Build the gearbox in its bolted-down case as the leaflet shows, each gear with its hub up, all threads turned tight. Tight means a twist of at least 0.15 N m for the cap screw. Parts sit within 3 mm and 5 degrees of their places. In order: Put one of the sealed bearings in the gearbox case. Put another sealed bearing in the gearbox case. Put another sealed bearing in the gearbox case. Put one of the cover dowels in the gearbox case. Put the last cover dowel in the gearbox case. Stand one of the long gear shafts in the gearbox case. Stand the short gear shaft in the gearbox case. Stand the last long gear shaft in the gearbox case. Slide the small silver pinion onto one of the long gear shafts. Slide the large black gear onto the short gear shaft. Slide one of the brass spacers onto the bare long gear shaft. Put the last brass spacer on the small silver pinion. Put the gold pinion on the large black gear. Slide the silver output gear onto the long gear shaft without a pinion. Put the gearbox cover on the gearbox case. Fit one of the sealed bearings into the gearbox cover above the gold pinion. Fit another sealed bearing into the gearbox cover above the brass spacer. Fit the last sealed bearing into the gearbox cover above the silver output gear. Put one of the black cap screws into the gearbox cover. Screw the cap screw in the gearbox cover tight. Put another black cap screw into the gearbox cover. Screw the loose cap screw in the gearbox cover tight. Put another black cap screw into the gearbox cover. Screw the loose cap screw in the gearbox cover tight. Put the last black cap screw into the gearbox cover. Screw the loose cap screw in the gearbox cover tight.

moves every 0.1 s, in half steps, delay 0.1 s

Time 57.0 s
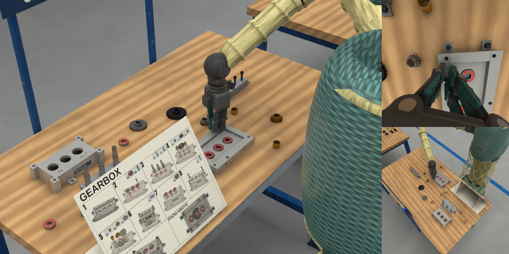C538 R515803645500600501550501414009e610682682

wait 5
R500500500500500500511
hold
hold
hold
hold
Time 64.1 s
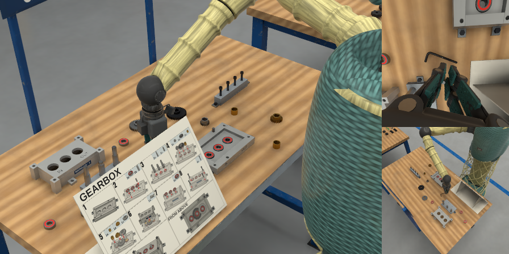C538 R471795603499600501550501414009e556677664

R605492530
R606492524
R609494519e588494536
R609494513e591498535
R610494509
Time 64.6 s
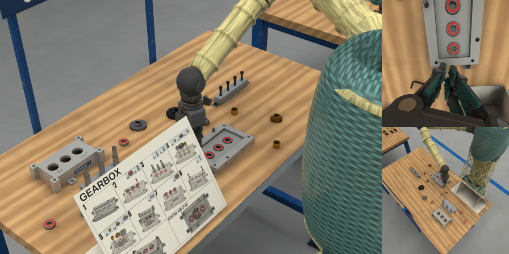C538 R500793609499600501550501414009e580674674

R608492506
R602496504
R588502504
R558518503
R528528501e515522506
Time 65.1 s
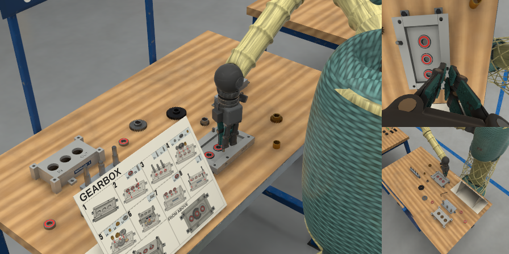C538 R524793611499600501550501414009e601674680

R506522499
R500508498
hold
hold
hold
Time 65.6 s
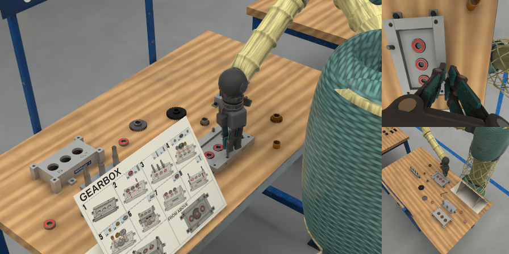C538 R525796611500600501550501414009e601677680

hold
hold
hold
hold
hold
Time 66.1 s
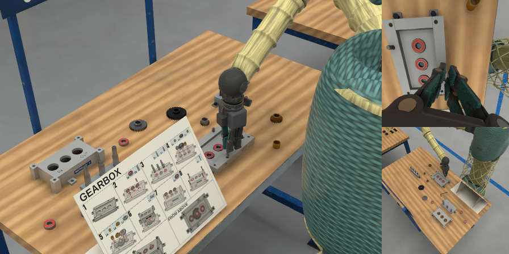C538 R525796611500600501550501414009e601677680

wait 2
R500502498
R500506498
R500510500
R498510500
R500510500
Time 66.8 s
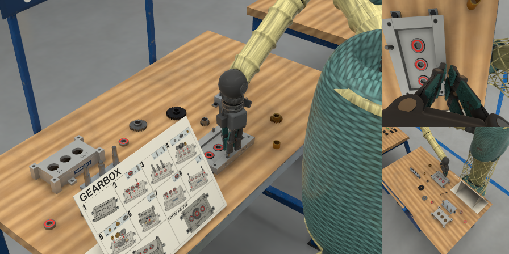C538 R525798611500600501550501414009e600677680

R500510498
R500510498
R500512500
R500510500
R500510500
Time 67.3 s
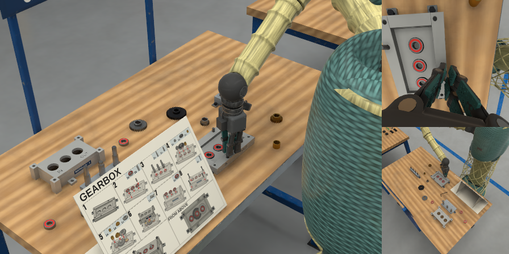C538 R525800611500600501550501414009e599679680

R500510500
R500510500
R500508500
hold
hold
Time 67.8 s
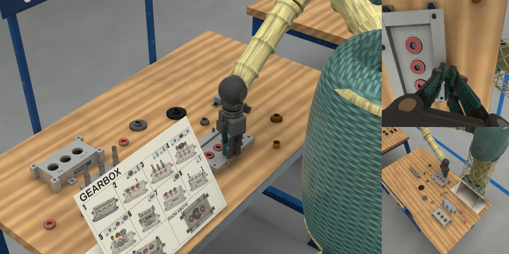C538 R525803611500600501550501414009e598680680

hold
R500502500500500500511
hold
hold
hold
hold
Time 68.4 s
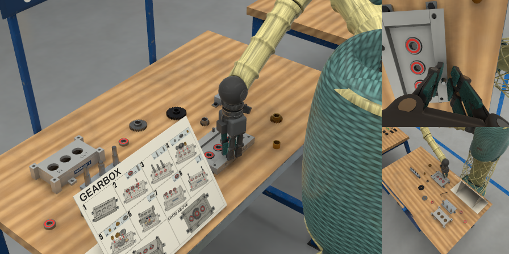C538 R525803611500600500550501414020e598680680

hold
R498476498
R490458497500498500520
R458458495500496500500
R426472494500492498500e441482485
R402478493500490498500e422486479
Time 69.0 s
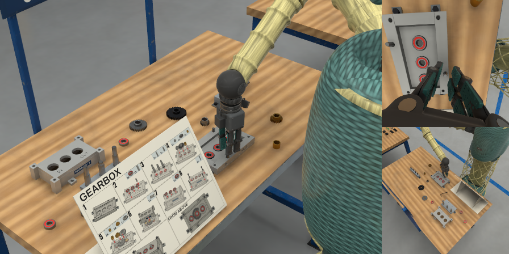C538 R522797610499600500552501414032e597676679

R394482494500488500500e420488477
R394480494500488502500e417488470
R396480492500488502500e423492471
R394480492502490500500e423496469
R392482494502490500500
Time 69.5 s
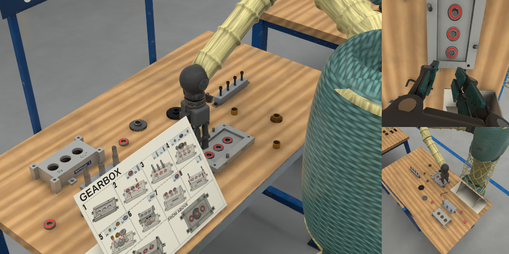C538 R494791609500600500561500420040e576673672

R394482494500488502500
R396480494500488502500
R396480492500488502500
R394480492500488502500
R394482494500490502500
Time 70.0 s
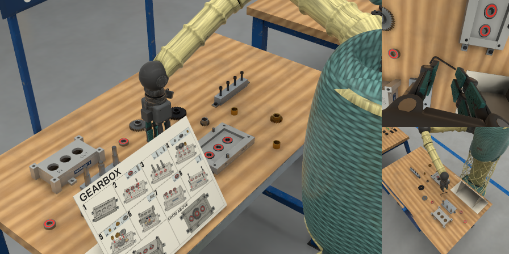C538 R465786607501600500569500427040e556673662

R396482494502490502500
R404484493502490502500
R414484494502490502500
R434488496500492502500
R456490497
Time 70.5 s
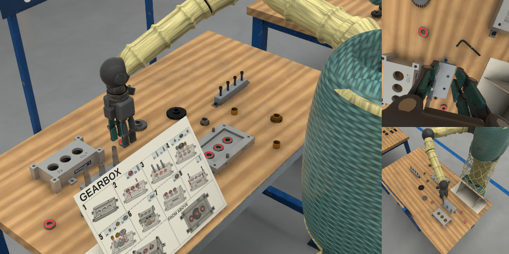C538 R437781605500600501576500435040e537677649

R480496502502498502500
hold
hold
R500500498500500500500
hold
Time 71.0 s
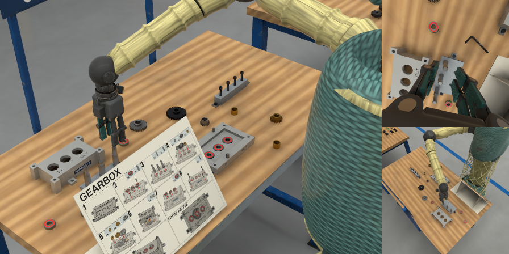C538 R433780605500600501577501436040e535677648

R500500500
hold
hold
hold
R502500500
hold
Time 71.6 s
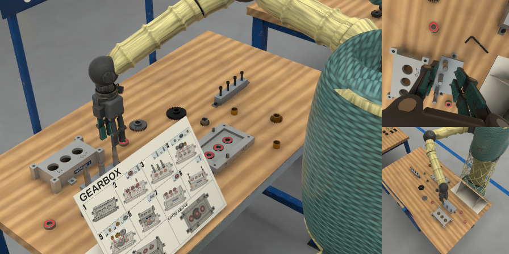C538 R433780605500600501577501436040e535677648

hold
hold
hold
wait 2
R500520500500500500486
R500542500
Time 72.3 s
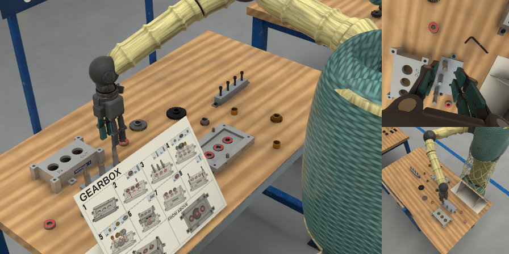C538 R433781605500600501577501436039e535678648

R500552500
R498548500
R500548498
R500544498
R500534500
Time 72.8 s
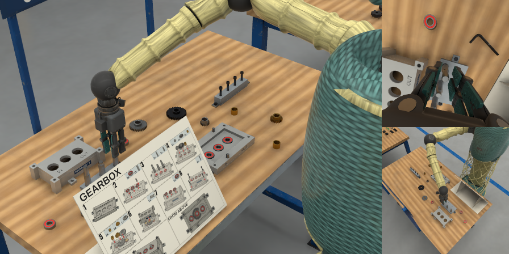C538 R433794605500600501577500436026e533684647

R500522500
R500508500
hold
R500500500500500500481
R500500500
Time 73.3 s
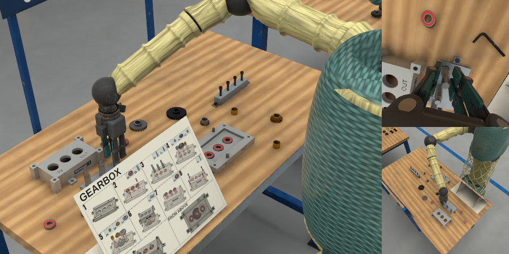C538 R433798605500600501577501436026e532687646

hold
hold
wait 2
R500482498
R504466496
R523464493
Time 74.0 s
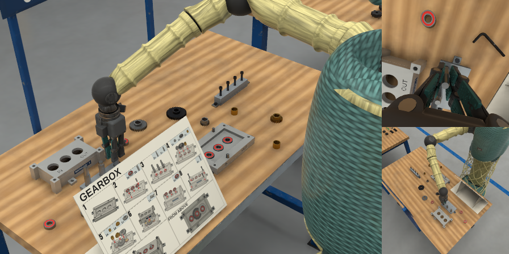C538 R433796605500600501577500436013e533685647

R548472485
R573482476
R592486472e546476536
R605488482
R607486494
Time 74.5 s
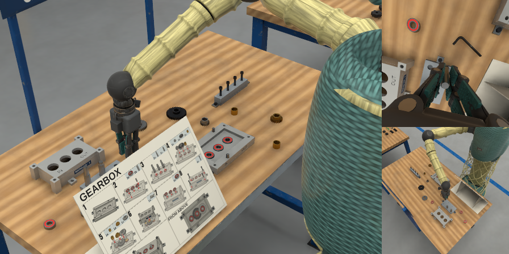C538 R450790600499600501577501436013e544677656

R605486512
R603488530
R600492544
R597494547
R598500543
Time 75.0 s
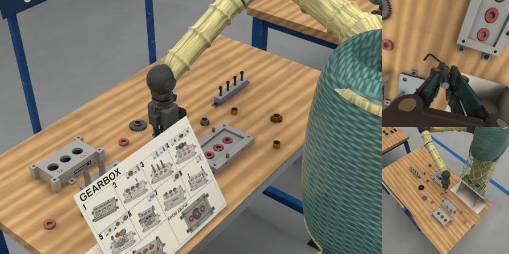C538 R478788607499600501577501436013e567671668

R601506534e592500539
R596514523e581508531
R587516514e568510524
R565512510
R544508505
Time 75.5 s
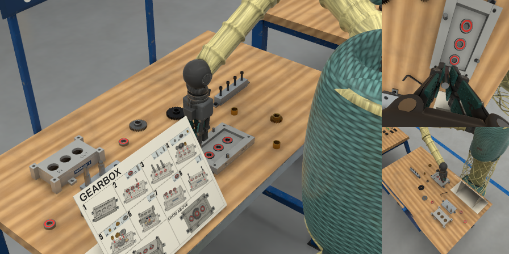C538 R501790614499600501577501436013e585672676

R522504501
hold
R500500500
hold
hold
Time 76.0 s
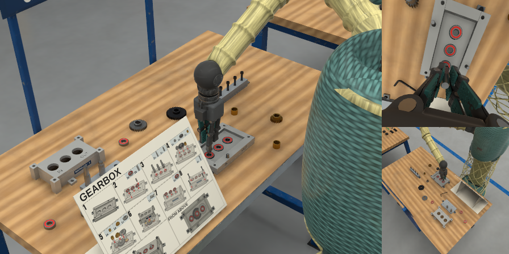C538 R507791614500600501577501436013e590673677

hold
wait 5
R498498498
hold
hold
hold
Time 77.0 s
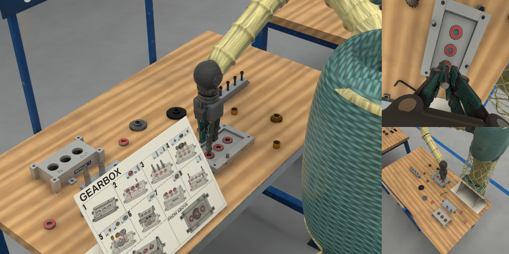C538 R507791614500600501577501436013e589673677

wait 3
R500502498
R500506498
R500508500
R500510500
R502510500
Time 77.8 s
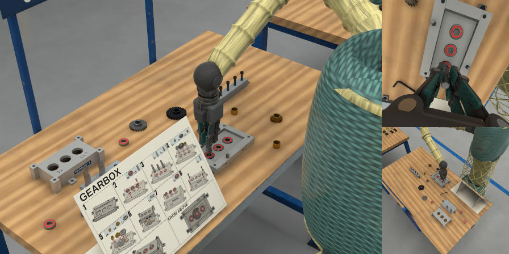C538 R507793614500600501577501436013e589674677

R502510498
R500510498
R500510500
R500510500
R500508498
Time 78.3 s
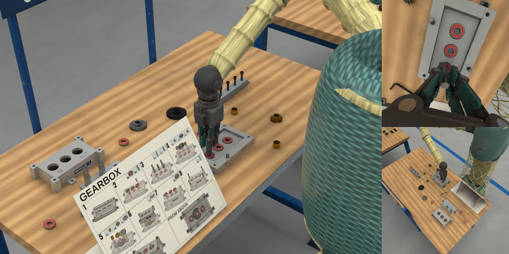C538 R507796615500600501577500436013e588675677

R500506498
hold
hold
hold
R500502500500500500515
hold
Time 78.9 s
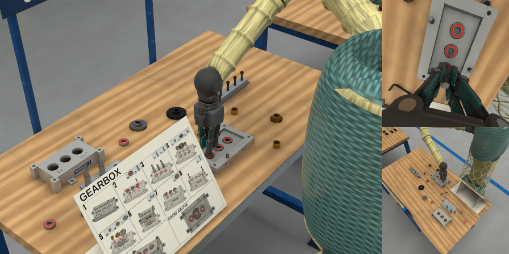C538 R507797614500600501577501436015e587676677

hold
hold
hold
hold
R500476498
R496450498
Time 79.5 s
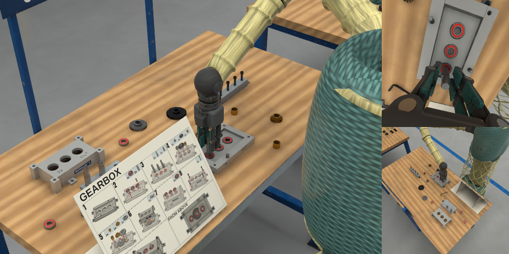C538 R507797615500600501577501436028e587676677

R486434500
R469432505500500498512e501470494
R435446509e473480489
R404464511
R388474509500500500500
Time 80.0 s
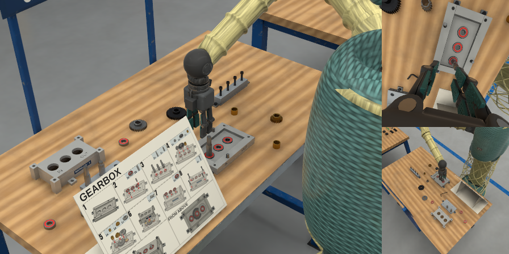C538 R494781616500600501577500436040e583668674

R389474501
R393472486
R395472472
R398474456
R403478447
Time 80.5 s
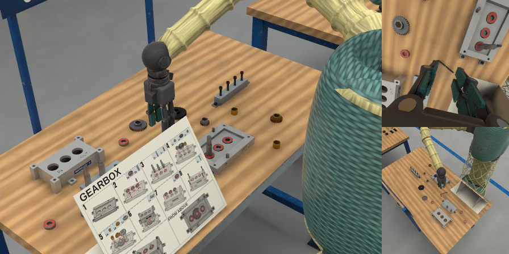C538 R468774613500600500577500436040e565666666

R404486443
R404494443
R401508448
R400522458
R405532469
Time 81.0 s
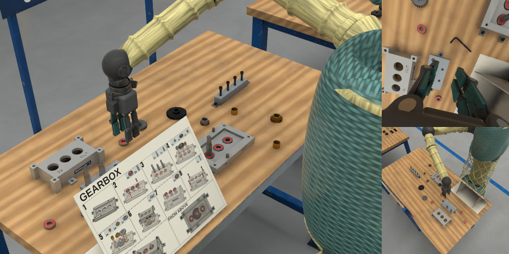C538 R441773598501600501577500436040e541668651

R416534476
R435528485
R455520489
R478512496
hold
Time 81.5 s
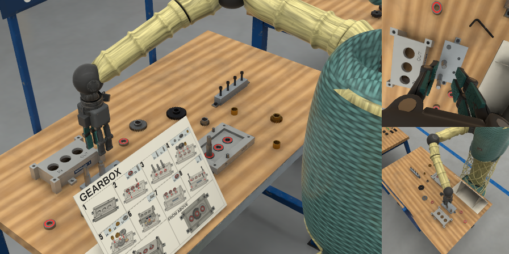C538 R423780593501600500577500436040e525678638

hold
hold
R500500500
hold
hold
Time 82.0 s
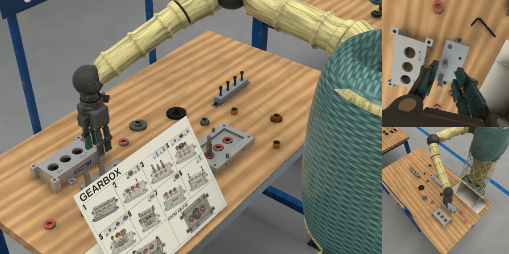C538 R423780593500600501577501436040e525678638

hold
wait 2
R500520500500500500486
R500542500
R500554500
R500554502
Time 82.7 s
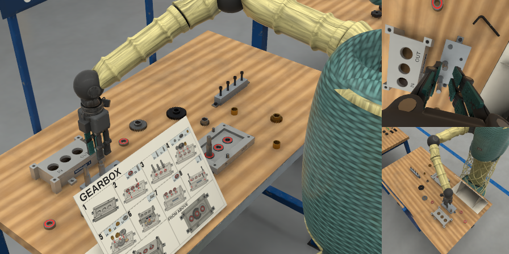C538 R423787593500600501577500436026e524682637

R500550500
R502542498
R500530498
R498518500
R500508500
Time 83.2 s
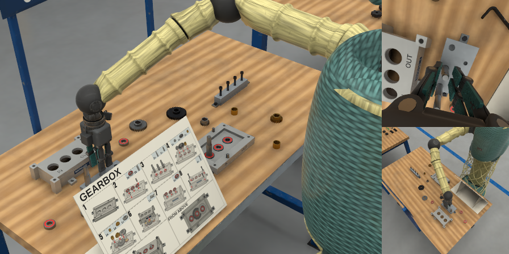C538 R423797593500600501577500436026e523687636

hold
hold
R500500500500500500480
hold
R500500498
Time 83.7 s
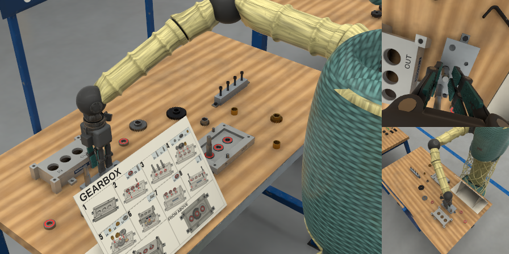C538 R423798593500600501577500436016e523688636

hold
hold
hold
R500482500
R504466502
R523464513
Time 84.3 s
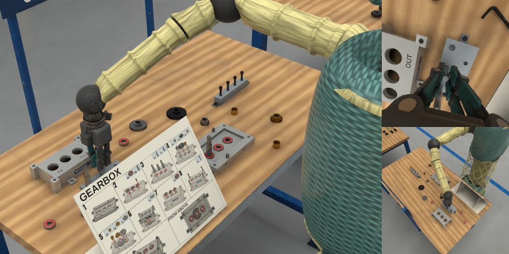C538 R423794594500600501577501436013e523686637

R545472527
R569478544
R584484556
R592486559
R596486557
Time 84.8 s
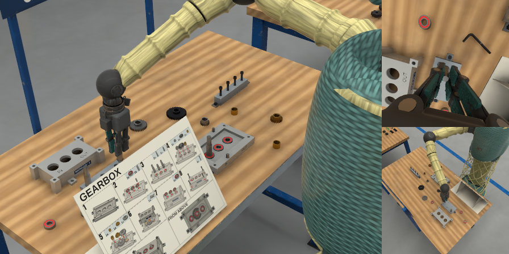C538 R442789605499600501577501436013e539678652

R599484552e587482562
R601486548e592482559
R602484544
R605484536
R607486530
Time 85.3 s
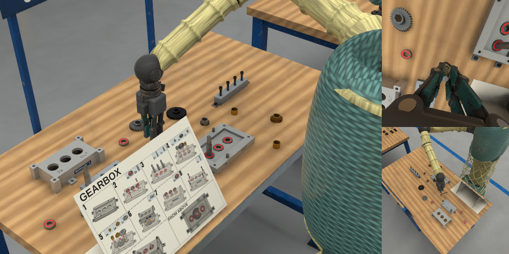C538 R466786617499600501577501436013e559673664

R610486523
R611484517
R611486513
R611488511
R608492508e602500526
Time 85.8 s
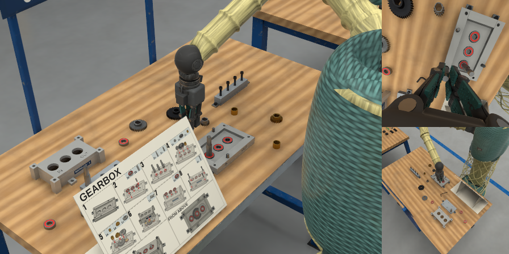C538 R496782623499600501577501436013e585668675

R594514505e584514522
R574536502e555524514
R542546501e523524509
R516540502
R504524498
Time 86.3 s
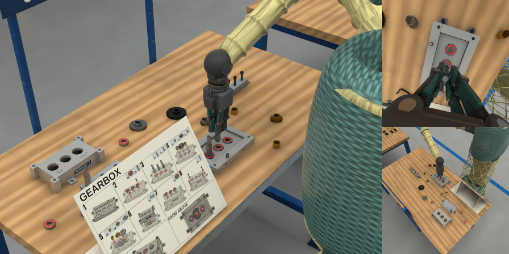C538 R515790624500600501577500436013e603673680

hold
hold
hold
hold
hold
